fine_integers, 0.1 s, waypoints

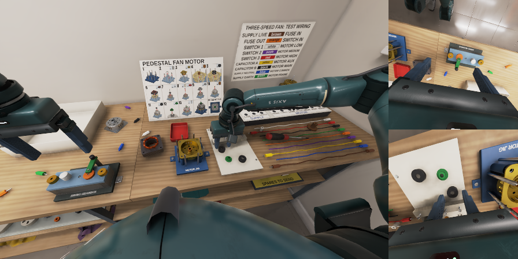R 421 -185 50, 0 0 -100, -1 100 0, 42. L 334 260 230, 0 0 -100, -1 100 0, 102. Base. Head -10 45. Camera 110 -14 474, 70 -12 -71, -17 -99 0
42093,-18507,4980,-97,31374,-48,4170,33358,26013,23017,-89,31401,-72,10151,0,0,0,-1662,7855

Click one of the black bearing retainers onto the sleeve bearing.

42090,-18505,3780,12,31431,-100,4170,33353,25989,22995,-99,31487,-107,10151,-13,-68,4,-1645,7851
